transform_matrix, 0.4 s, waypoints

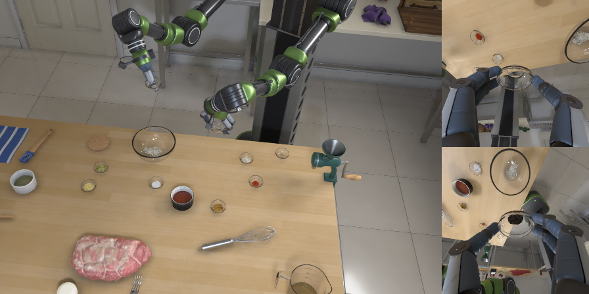R 732 -221 382, -20 17 -97, -65 -76 0, 51, tips 0 -34 145, 12 34 147, -12 35 147. L 710 50 281, -26 -3 -97, 9 -100 0, 51, tips 0 35 145, 12 -31 147, -12 -34 147. Base. Camera 1719 585 1412, -60 -31 -74, -50 86 5
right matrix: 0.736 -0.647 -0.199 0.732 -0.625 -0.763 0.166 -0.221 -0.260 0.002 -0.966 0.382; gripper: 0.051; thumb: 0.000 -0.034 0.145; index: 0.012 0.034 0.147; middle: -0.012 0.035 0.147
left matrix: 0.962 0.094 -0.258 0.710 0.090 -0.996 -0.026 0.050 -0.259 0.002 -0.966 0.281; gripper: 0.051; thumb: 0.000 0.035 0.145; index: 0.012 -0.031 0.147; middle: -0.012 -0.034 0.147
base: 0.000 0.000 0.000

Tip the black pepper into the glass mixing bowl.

right matrix: 0.736 -0.647 -0.199 0.732 -0.625 -0.762 0.167 -0.221 -0.260 0.002 -0.966 0.382; gripper: 0.037; thumb: 0.000 -0.026 0.144; index: 0.012 0.026 0.146; middle: -0.012 0.027 0.146
left matrix: 0.962 0.094 -0.258 0.710 0.090 -0.996 -0.027 0.050 -0.259 0.003 -0.966 0.281; gripper: 0.036; thumb: 0.000 0.027 0.143; index: 0.012 -0.025 0.146; middle: -0.012 -0.025 0.146
base: 0.057 -0.117 0.089
